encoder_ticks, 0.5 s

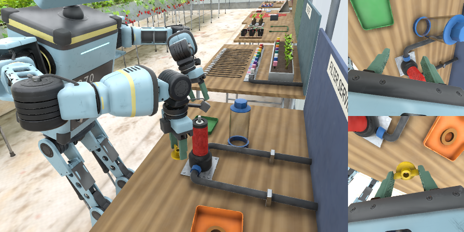R joints 110 37 -97 91 -89 84 9, 529 -199 205, 0 0 -100, 71 -70 0, 53. L joints 101 41 -86 117 64 -84 -39, 492 154 215, 36 -3 -93, 84 -42 34, 71. Torso joints 464. Base. Camera 764 -762 648, -35 81 -47, 93 36 -7
3302,2470,945,3089,1033,3001,2149,53,3196,2517,1064,3375,2772,1089,1603,71,464,0,0,2048

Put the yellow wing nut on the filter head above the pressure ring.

3357,2347,997,3021,1090,3082,1640,45,3236,2522,1146,3173,2998,961,1978,71,466,0,0,2048
